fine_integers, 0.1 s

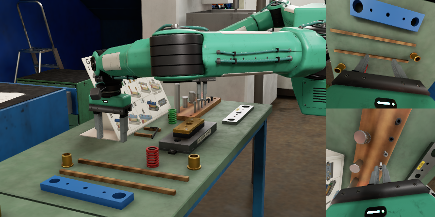R 598 -348 66, 0 0 -100, -87 -50 0, 10. L 596 370 121, 1 0 -100, 100 0 1, 68. Base. Camera -46 1349 513, 42 -87 -26, -90 -43 -3
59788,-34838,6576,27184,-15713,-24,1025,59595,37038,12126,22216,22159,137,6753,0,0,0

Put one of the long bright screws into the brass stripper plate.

59741,-34516,10182,27316,-15473,-38,0,59550,37066,12158,22209,22157,141,6753,-4,-1,0
